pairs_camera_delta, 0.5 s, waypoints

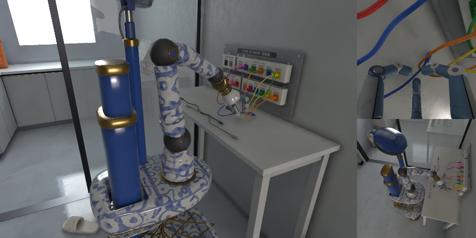R 315 -33 1107, 60 65 47, 63 -2 -78, 22, tips 0 -19 132, 17 9 133, -16 10 133. Base. Camera 443, -1 -92 -39

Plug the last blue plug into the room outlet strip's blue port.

position x=+0 y=+0 z=+0 grip=-14 thumb thumb_x=+0 thumb_y=+6 thumb_z=+1 index index_x=-8 index_y=-4 index_z=+0 middle middle_x=+7 middle_y=-5 middle_z=+0 | base forward=+0 left=+0 turn_left=+0.0
